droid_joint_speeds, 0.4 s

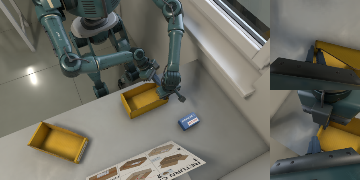R joints 71 8 -98 91 -145 60 67, 497 105 66, 54 33 -77, 52 -86 0, 0. L joints 86 6 -121 46 -69 71 33, 569 101 30, -9 5 -99, -8 -100 -4, 10. Torso joints 372. Base. Camera 892 -261 907, -44 24 -87, 51 86 -1

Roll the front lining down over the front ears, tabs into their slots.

[-0.06, -0.01, -0.03, -0.06, -0.05, -0.06, 0.00, 1.00, -0.04, -0.03, 0.00, -0.08, 0.01, 0.01, -0.04, 0.92, -0.002, 0.000, 0.000, 0.000]
